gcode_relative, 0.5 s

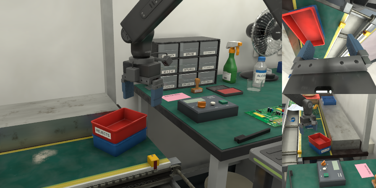R 393 205 141, -1 0 -100, -88 -47 1, 94. Camera -238 462 378, 88 -35 -32, -37 -93 0

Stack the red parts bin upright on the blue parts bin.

M2
